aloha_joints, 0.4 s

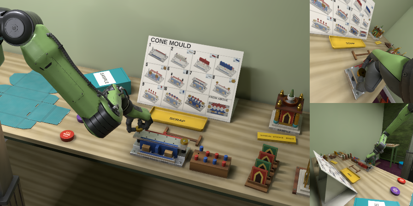R joints -26 42 103 -68 89, 312 -466 77, 1 0 -100, 40 -91 1, 13, tips 15 25 108, 18 62 109, 6 45 63, -10 43 56. Torso joints 868. Base. Camera -1065 -649 1180, 82 7 -57, 10 -100 1
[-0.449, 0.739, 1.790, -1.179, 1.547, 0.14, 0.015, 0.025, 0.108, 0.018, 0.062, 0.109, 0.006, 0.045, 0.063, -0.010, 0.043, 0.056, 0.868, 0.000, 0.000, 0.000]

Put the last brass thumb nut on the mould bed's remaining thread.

[-0.460, 0.739, 1.765, -1.109, 1.502, 0.00, 0.014, 0.030, 0.104, 0.020, 0.048, 0.102, 0.006, 0.045, 0.063, -0.010, 0.042, 0.056, 0.868, 0.000, 0.000, 0.000]
